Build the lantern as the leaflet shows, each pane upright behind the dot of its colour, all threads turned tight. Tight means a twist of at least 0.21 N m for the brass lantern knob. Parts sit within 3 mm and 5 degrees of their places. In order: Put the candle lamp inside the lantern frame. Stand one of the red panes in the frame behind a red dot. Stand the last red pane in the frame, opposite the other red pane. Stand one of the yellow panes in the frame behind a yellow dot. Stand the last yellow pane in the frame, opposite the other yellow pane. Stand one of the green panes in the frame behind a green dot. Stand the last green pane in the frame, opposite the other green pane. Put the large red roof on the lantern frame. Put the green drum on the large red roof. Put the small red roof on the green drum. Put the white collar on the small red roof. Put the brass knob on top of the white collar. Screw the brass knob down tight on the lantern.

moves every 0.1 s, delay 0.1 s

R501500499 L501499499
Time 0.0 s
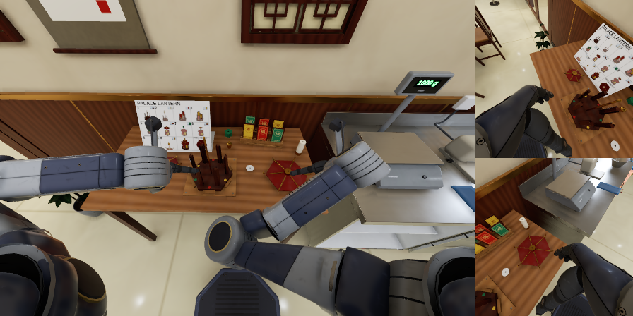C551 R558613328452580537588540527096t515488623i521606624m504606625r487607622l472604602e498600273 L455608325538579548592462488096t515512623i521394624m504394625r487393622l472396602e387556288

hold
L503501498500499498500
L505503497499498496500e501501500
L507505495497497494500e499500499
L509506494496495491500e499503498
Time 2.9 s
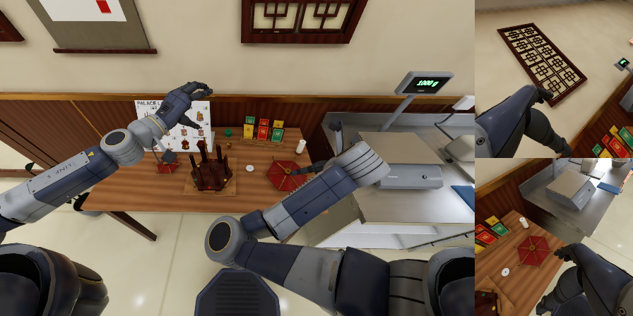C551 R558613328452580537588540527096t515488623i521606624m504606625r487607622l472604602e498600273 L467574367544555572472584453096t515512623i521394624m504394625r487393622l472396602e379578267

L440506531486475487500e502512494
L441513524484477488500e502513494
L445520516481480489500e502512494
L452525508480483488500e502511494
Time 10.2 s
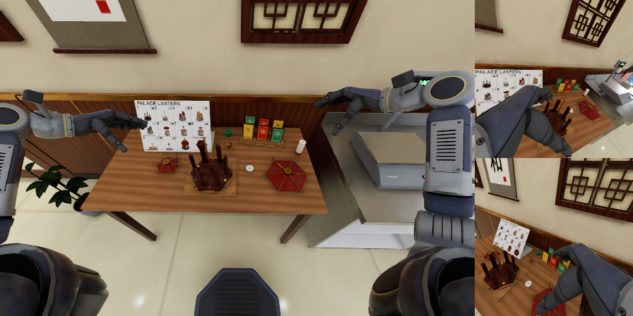C551 R572582356443582501481486597096t515488623i521606624m504606625r487607622l472604602e614594269 L421587347578562488485500401096t515512623i521394624m504394625r487393622l472396602e381591257

R514511483491500512500e512494477
R514509484492501511500e509496479
R513506486494502509500e507496482
R511505488495502508500e506496484
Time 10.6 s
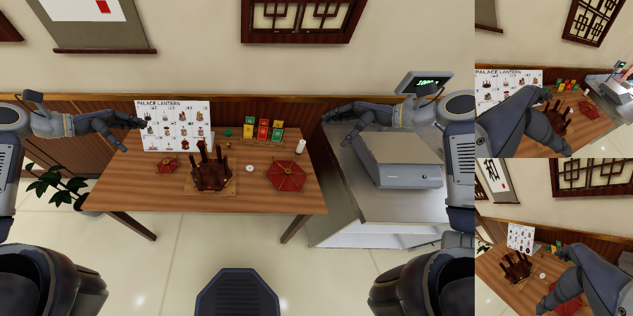C551 R578586349429570492484495599096t515488623i521606624m504606625r487607622l472604602e618592260 L421588347578562488485500401096t515512623i521394624m504394625r487393622l472396602e381591257

R509504490496502507500e505496488
R507503493497501506500e503498491
R505502495498501504500e502498495
hold
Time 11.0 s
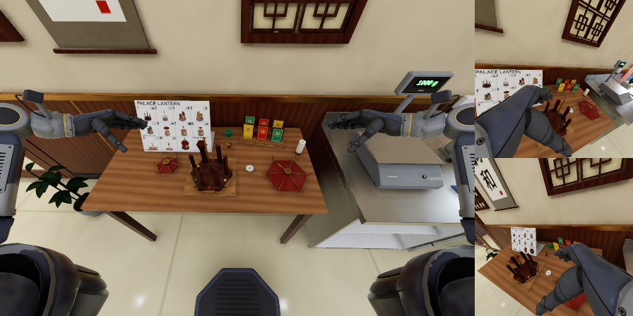C551 R581588346422562490487499599096t515488623i521606624m504606625r487607622l472604602e620591255 L421588347578562488485500401096t515512623i521394624m504394625r487393622l472396602e381591257

R500500498
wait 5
R500499498
hold
R500499498
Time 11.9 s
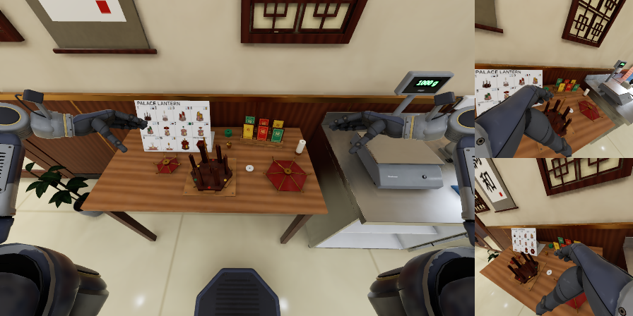C551 R582588345422562490487500599096t515488623i521606624m504606625r487607622l472604602e620592254 L421588347578562488485500401096t515512623i521394624m504394625r487393622l472396602e381591257

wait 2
B501500501
B506499504
B516498511
L500500501 B527496519
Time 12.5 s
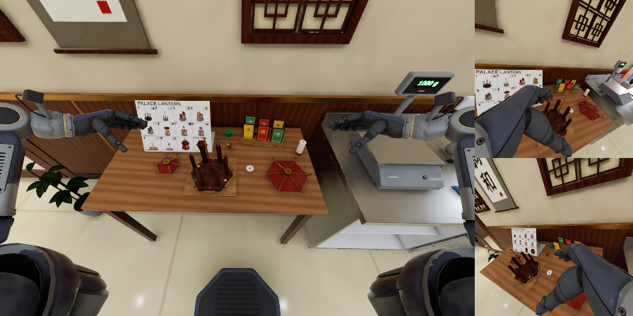C550 R582587345422562490487499599096t515488623i521606624m504606625r487607622l472604602e620592258 L421587347578562488485500401096t515512623i521394624m504394625r487393622l472396602e381591259

B537495526
B544494530
B549494534
B552494536
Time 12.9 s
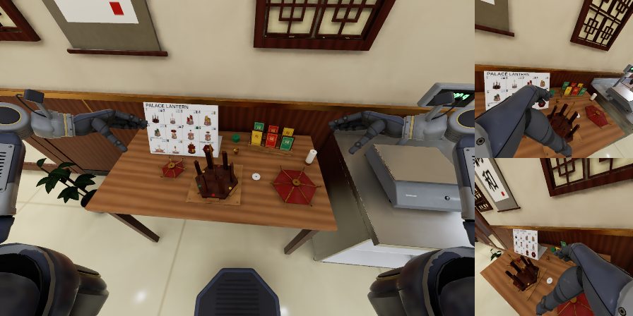C551 R582588345422562490487500599096t515488623i521606624m504606625r487607622l472604602e620592259 L421588347578562488485500401096t515512623i521394624m504394625r487393622l472396602e381591259

B552494536
R499498497500500500500 B550494535
B545494532
B539495527
